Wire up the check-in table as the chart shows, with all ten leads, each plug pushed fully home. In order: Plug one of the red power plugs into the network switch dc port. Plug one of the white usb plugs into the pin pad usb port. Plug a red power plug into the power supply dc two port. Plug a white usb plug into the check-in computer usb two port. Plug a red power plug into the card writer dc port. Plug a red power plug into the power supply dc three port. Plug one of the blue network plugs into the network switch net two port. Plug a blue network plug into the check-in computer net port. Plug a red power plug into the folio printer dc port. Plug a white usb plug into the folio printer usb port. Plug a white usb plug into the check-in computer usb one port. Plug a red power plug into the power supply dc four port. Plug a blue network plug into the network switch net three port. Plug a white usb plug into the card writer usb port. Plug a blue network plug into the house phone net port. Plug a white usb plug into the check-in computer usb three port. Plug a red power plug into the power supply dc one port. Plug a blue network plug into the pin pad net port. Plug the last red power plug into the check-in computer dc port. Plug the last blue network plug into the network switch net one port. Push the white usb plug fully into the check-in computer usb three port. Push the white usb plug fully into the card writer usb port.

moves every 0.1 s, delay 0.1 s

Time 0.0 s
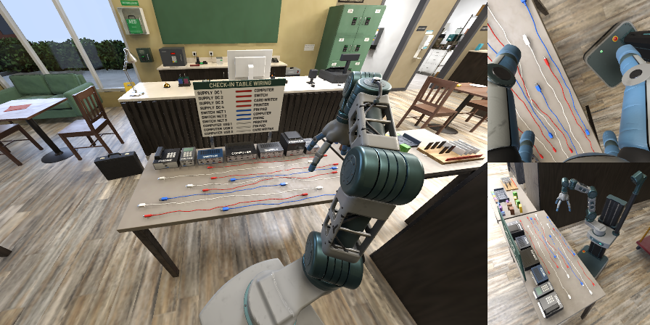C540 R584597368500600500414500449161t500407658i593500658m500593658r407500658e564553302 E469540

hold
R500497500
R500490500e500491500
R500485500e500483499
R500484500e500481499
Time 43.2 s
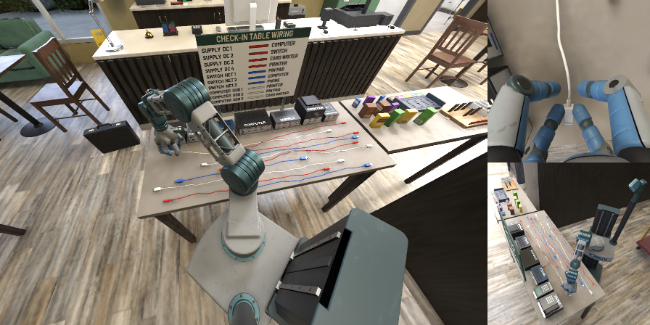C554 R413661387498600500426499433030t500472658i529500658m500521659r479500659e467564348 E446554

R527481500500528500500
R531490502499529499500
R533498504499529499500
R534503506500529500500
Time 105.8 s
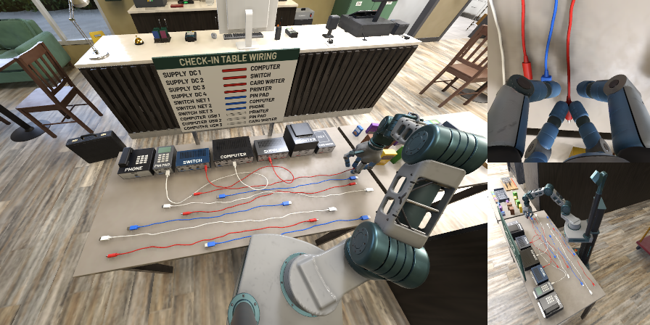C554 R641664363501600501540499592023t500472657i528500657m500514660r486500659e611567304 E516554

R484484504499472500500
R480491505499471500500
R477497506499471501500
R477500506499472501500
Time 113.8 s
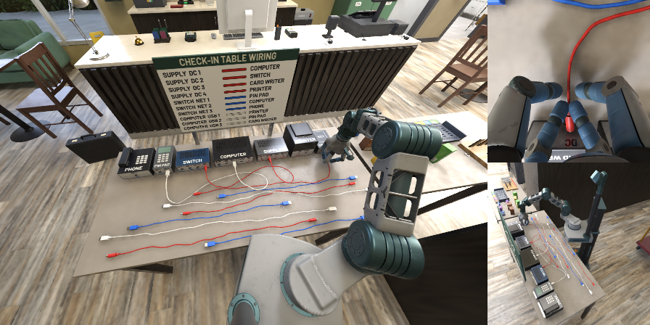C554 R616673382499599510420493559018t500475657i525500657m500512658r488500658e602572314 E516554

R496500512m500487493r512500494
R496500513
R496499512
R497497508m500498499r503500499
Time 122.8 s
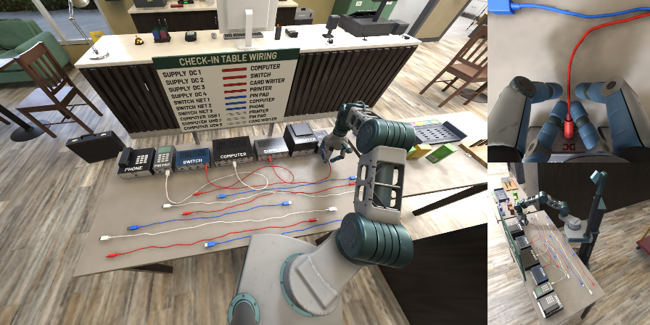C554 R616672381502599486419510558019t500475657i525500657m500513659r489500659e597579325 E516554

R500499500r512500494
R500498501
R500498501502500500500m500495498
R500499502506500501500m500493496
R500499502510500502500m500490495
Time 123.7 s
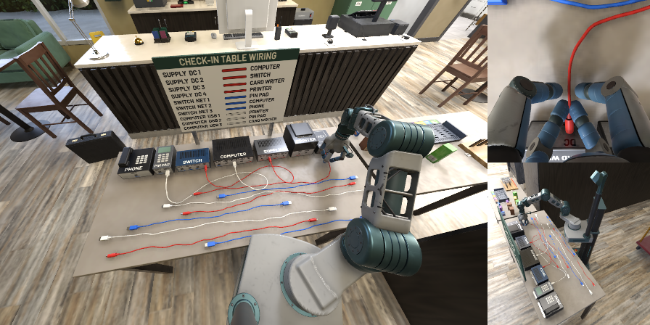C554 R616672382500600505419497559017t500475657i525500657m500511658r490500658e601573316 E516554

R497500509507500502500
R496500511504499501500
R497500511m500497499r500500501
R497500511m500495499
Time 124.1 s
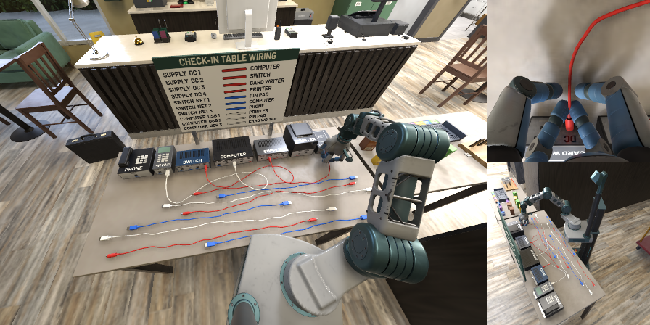C554 R615673383498599512419491559018t500475657i525500657m500511658r490500657e602573315 E516554

Rm500494498
R499499503m500494498r503500499
R500497497m500494496r505500497
R501497495501500500500r506500496
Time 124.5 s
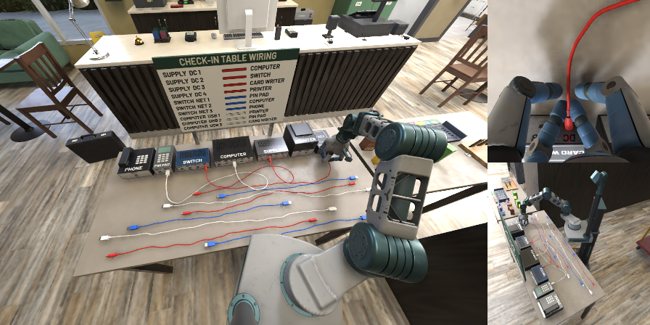C554 R615673383498599513419491558017t500475657i525500657m500510659r488500659e602573313 E516554

R501498496
Rm500498498r505500497
Rm500497498r508500496
R501499498t500502500i497500500m500499499r506500496
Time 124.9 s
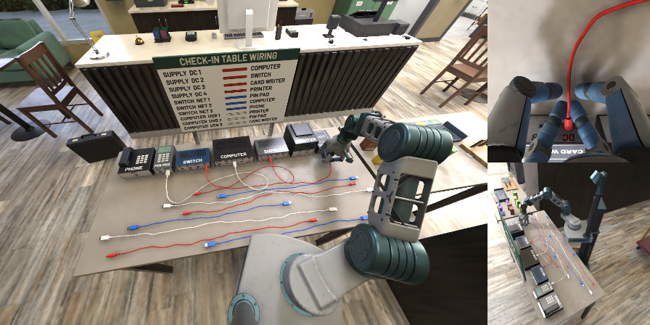C554 R615673382498599514419490558018t500475657i525500657m500511658r488500658e602572312 E516554

R501499498t500497500i503500500m500520499r481500498
Rm500522498r477500498
R500499499m500521498r477500499
R499500500m500506500r493500500
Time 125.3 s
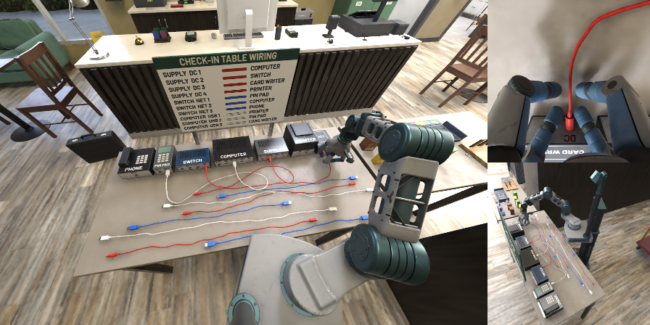C554 R616673382498599514419490558039t500472657i527500657m500531657r469500656e602572312 E516554

R499500500m500498501r502500501
R500500499m500495501r505500501
R500499497
R501498496
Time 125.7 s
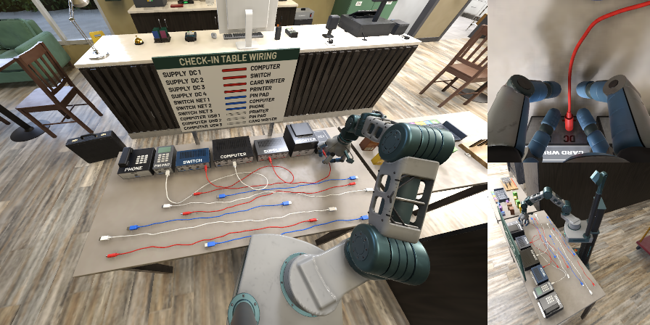C554 R616672381498599514419490558038t500472657i528500657m500529657r471500657e602571312 E516554

R500493495
R500487492
R492485486
R480487480
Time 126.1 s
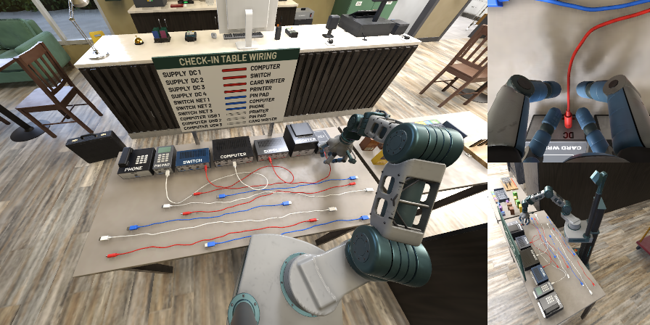C554 R615668377498599514419490558037t500472657i528500657m500528657r472500657e602568307 E516554

R466490475499496500500
R456494473499490500500
R448497474498486500500e481488481
R444498477498483500500
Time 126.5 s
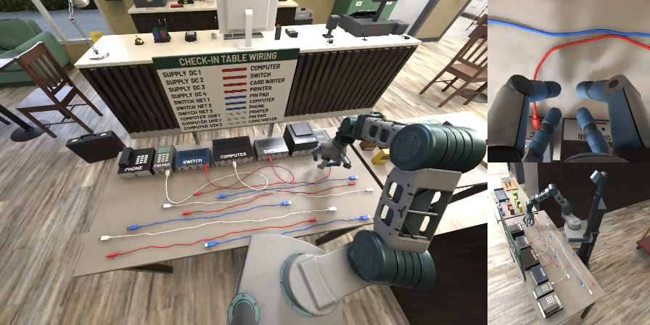C554 R594665365497599512411491546037t500472657i528500657m500528657r472500657e594561299 E516554

R441498481498481500500
R440499484498481499500
R439500485498482499500
R439500485498482500500
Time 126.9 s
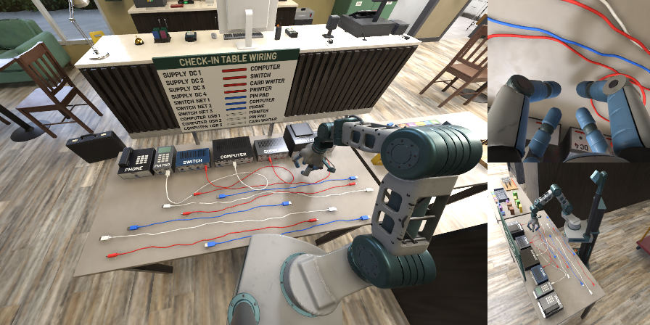C554 R572665359495599510403493523037t500472657i528500657m500528657r472500657e584558296 E516554

R439500486498481500500
R439500486498481499500
R439500486498482499500
R439500486498482499500e473503505
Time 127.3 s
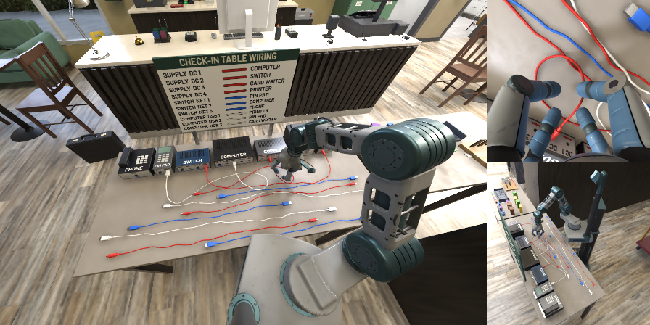C554 R545665353495600506400495496037t500472657i528500657m500528657r472500657e573557297 E516554

R439500486499481499500e472505504
R439499486499481499500
R439499486499482499500
R438501486499482499500
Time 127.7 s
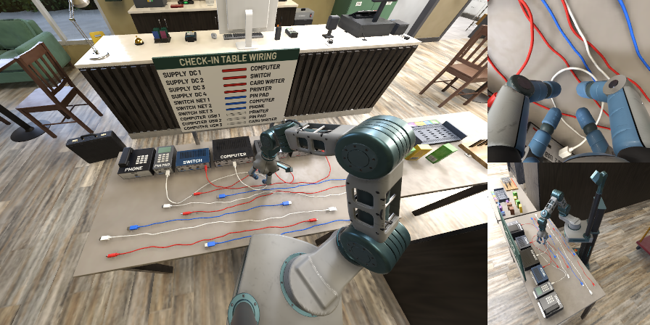C554 R519665347496600503405497469037t500472657i528500657m500528657r472500657e560559300 E516554

R438500487500482499500
R438499486500481499500
R438499486499481499500
R438500486499482499500
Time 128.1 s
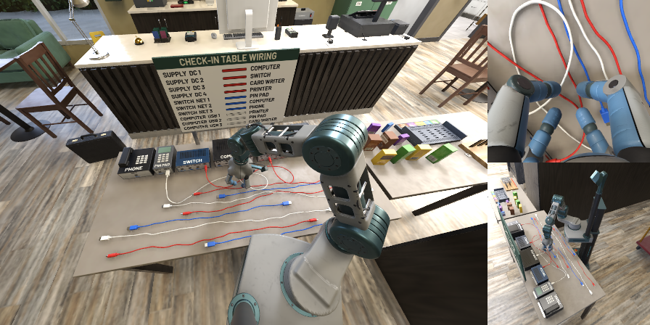C554 R493664341497600501417498444037t500472657i528500657m500528657r472500657e544562304 E516554

R439500487500482499500
R441500487500483499500e459516504
R447500488500485499500e463515503
R455500490501487499500e467514501
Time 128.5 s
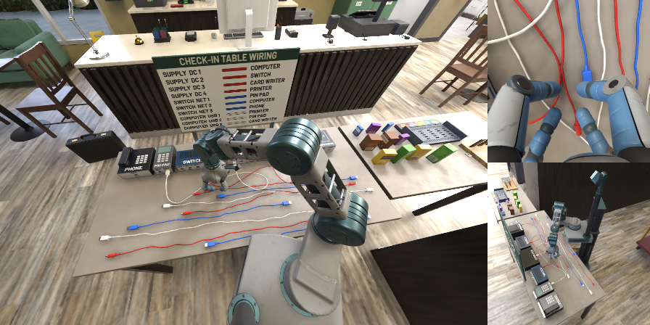C554 R468664336500600500433500426037t500472657i528500657m500528657r472500657e527567306 E516554

R465500492501489500500
R474501494500492500500
R484500497500495500500
R493499499
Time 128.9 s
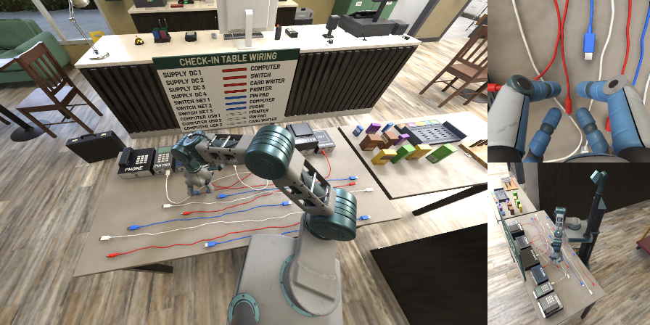C554 R456665333501600500443501418037t500472657i528500657m500528657r472500657e517572307 E516554

hold
R501500500
hold
R498506499500500501500
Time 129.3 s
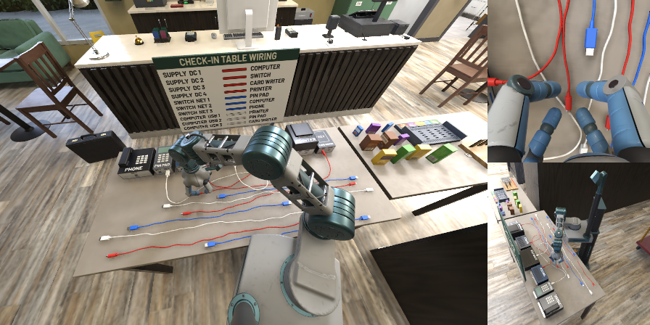C554 R456665333500600500443500418037t500472657i528500657m500528657r472500657e517572307 E516554

R496514499
R495519500500500501500
R495518500500500502500
R497515500
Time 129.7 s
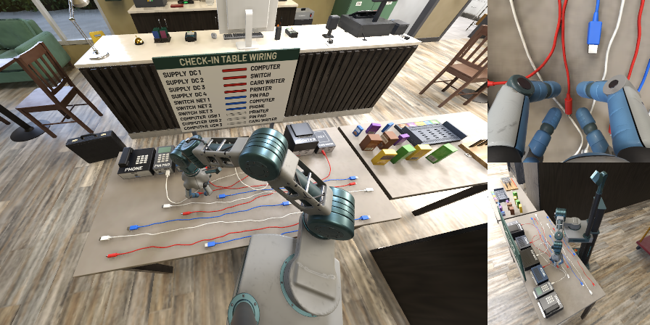C554 R454671333499600500443499418037t500472657i528500657m500528657r472500657e515575308 E516554

R500511500
R500507500
hold
R500500500
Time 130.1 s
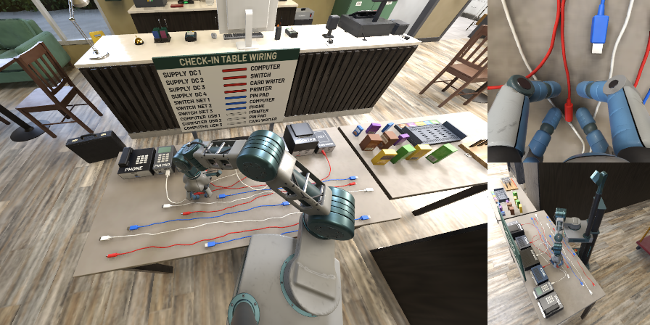C554 R454675333498600500443499418037t500472657i528500657m500528657r472500657e514576308 E516554

hold
Rm500498500r502500500
Rm500494501r506500501
hold
Rm500494501r506500501
Rm500494500r506500500
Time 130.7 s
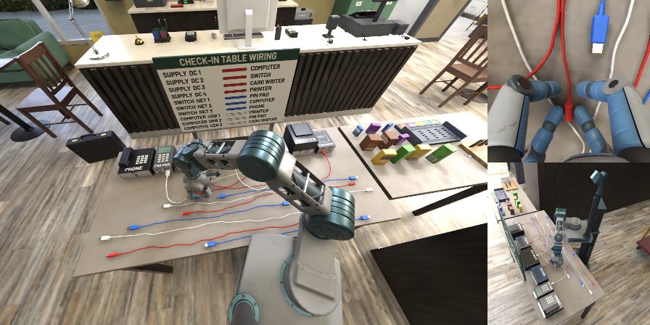C554 R454675333498600500443499418031t500472657i528500657m500522659r478500658e514576308 E516554

Rm500494500r506500500
Rm500494500r506500500
Rm500493499r506500499
Rm500493499r507500499
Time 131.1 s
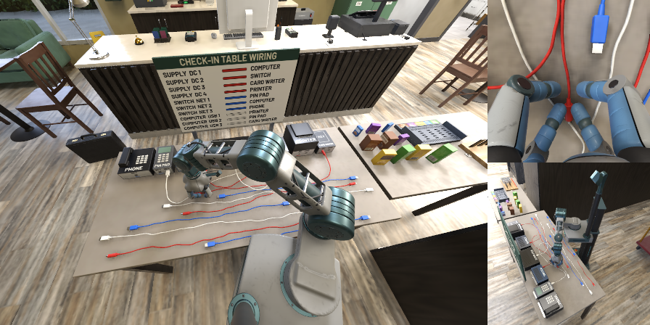C554 R454675333498600500443499418025t500472657i528500657m500516659r483500659e514576308 E516554

Rm500493498r506500499
Rm500492498r506500500
Rm500491497r507500499
Rm500489496r510500497
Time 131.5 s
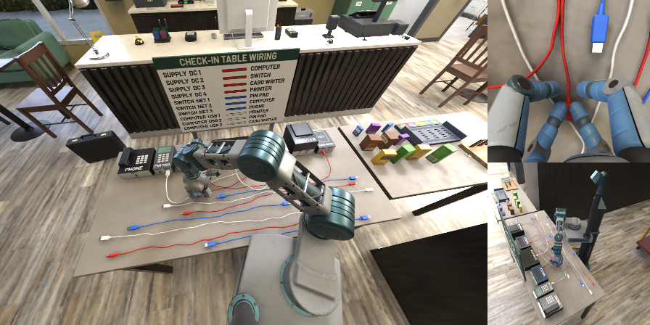C554 R454674333498600500443499418024t500472657i528500657m500514659r485500660e514576308 E516554

Rm500487493r512500494
R501499500m500488494r511500495
R501495500
R501488500m500497498r502500498
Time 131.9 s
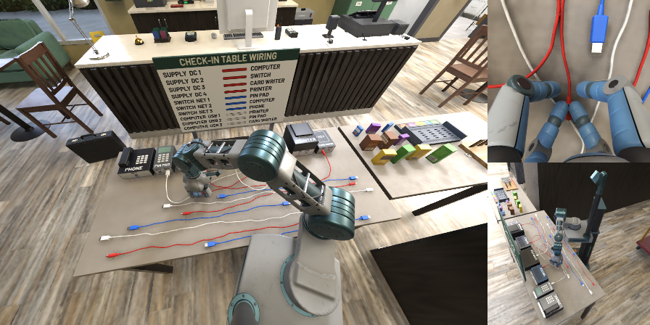C554 R454673333498600500443499418023t500472657i528500657m500514659r486500660e514575308 E516554

R501482500500502500500m500497497r500500498
R504477500500505499500r499500499
R507473501500509499500m500495497r501500498
R510469502500511499500m500494497r505500497
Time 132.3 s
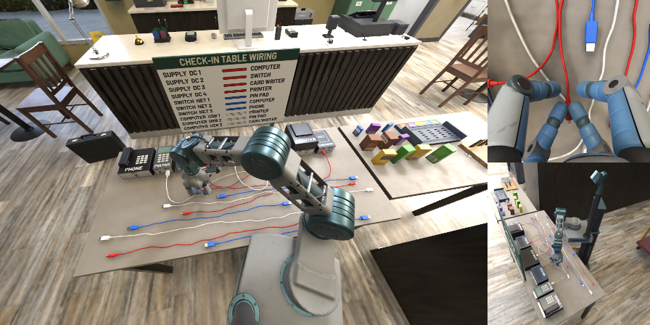C554 R456663333499600500436500423020t500472657i528500657m500511656r486500658e517571307 E516554

R513465503500513499500m500498500r504500498
R518462504499515499500m500501501r502500500
R518470504499513499500
R511486502
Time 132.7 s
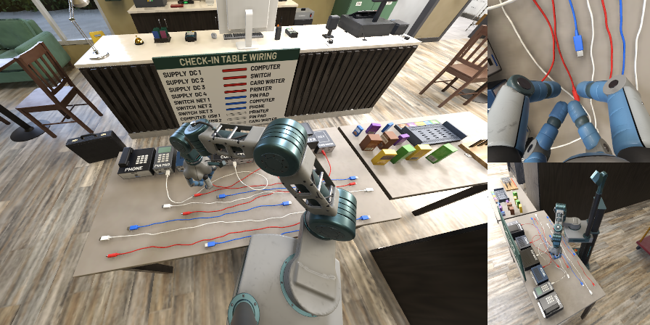C554 R462649335499600500423500437020t500472657i528500657m500511657r487500658e525564305 E516554

hold
R499501500500500500500
hold
hold
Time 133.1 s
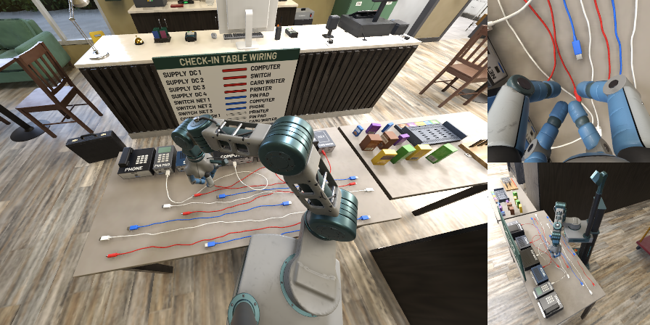C554 R463649335499600500422500437020t500472657i528500657m500511657r487500658e526564305 E516554

Rm500506500r494500500
hold
Rm500506500r494500500
Rm500506500r494500500
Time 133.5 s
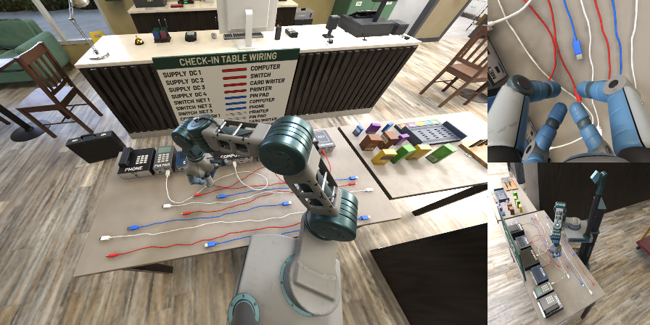C554 R463649335499600500423500437025t500472657i528500657m500516657r482500658e526564305 E516554

Rm500506500r494500500
Rm500506499r494500499
Rm500507500r494500499
Rm500507501r495500500
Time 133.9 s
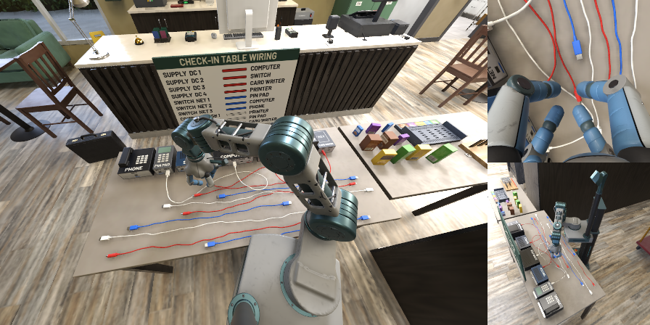C554 R463649335499600500423500437032t500472657i528500657m500523657r475500657e526564305 E516554

Rm500505501
Rr498500500
hold
hold
R496510498500493500500
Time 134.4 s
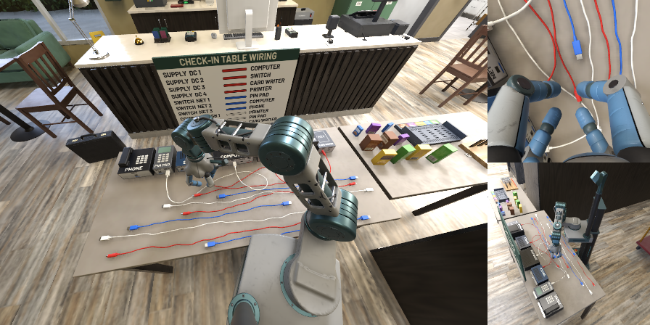C554 R463649335499600500423500437037t500472657i528500657m500528658r472500658e526564305 E516554

R492521497500486500500
R488528496500483500500
R488528495500482500500
R490524495500484500500
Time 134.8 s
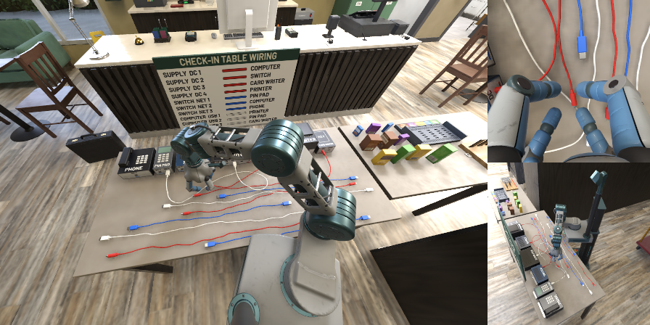C554 R458660333500600500439500421037t500472657i528500657m500528658r472500657e520568306 E516554

R492518497500488500500
R496510499500494500500
hold
hold
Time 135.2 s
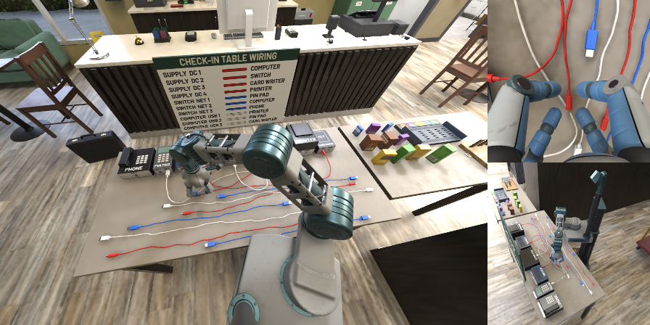C554 R456665332500600500448500414037t500472657i528500657m500528658r472500657e517570307 E516554

hold
R498509499500500501500
R495517498500499501500
R495520498500499501500
R496517499
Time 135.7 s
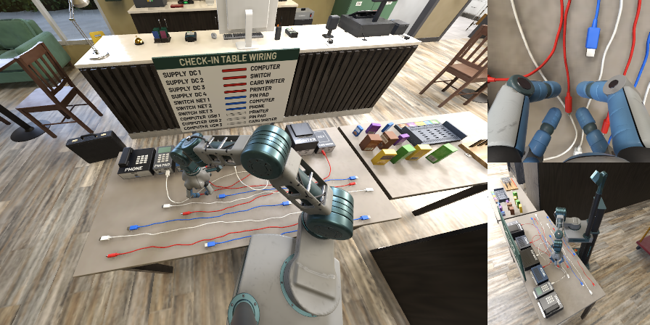C554 R455669332499600500449499414037t500472657i528500657m500528658r472500657e515573307 E516554

R498513500500500501500
R500510500
hold
hold
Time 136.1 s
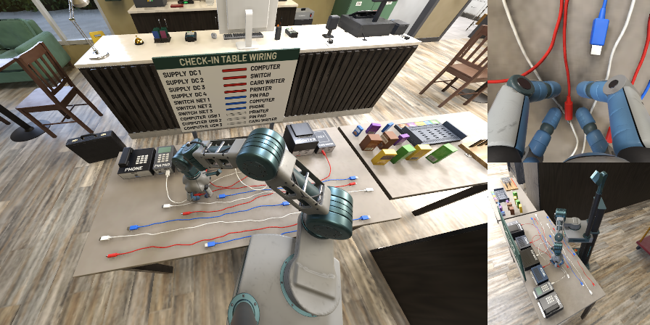C554 R454675332499600499449499414037t500472657i528500657m500528658r472500657e514575308 E516554

hold
Rm500494501r506500501
R500500500
Rm500494501r506500501
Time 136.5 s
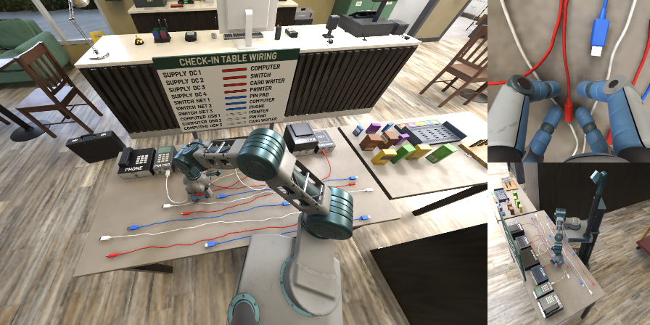C554 R454675332498600500449499414034t500472657i528500657m500524658r475500658e514575308 E516554

Rm500494500r506500500
Rm500494500r506500500
Rm500494500r506500500
Rm500493499r506500500
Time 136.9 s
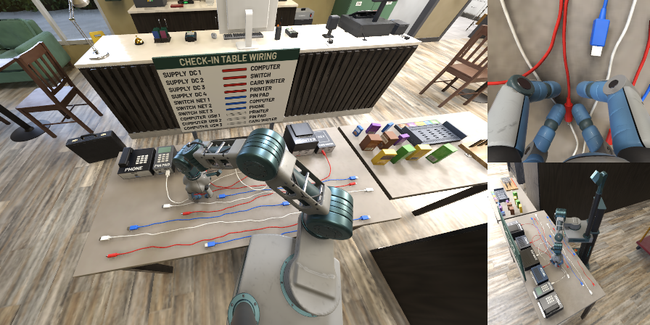C554 R454675332498600500449499414027t500472657i528500657m500518659r482500659e514575308 E516554

Rm500492498r507500499
Rm500492498r507500499
Rm500491498r508500498
Rm500491497r510500497
